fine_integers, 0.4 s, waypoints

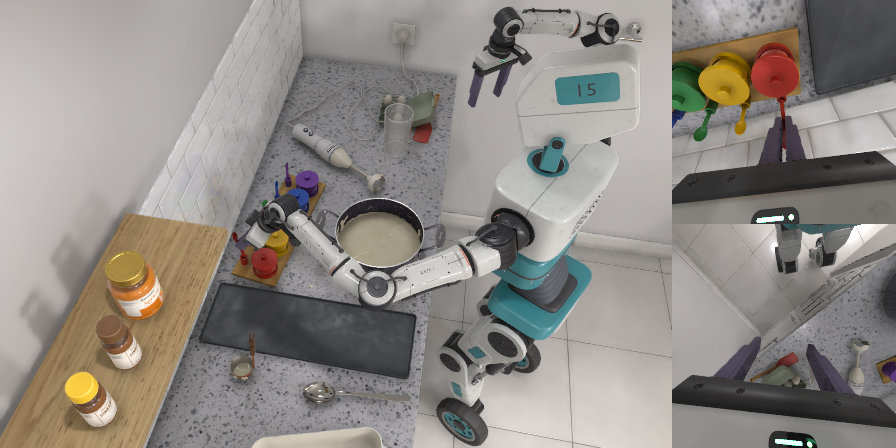R 372 -215 1194, 7 -2 -100, 32 95 0, 85. L 631 562 1016, 54 19 -82, -34 94 -1, 6. Base. Camera -235 1132 2320, 42 -47 -77, -75 -66 -1
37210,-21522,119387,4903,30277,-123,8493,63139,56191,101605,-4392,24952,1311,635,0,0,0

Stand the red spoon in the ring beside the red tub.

37224,-21505,119406,4904,30277,-123,8493,63316,56293,100552,-4304,24530,1475,0,-7,0,1
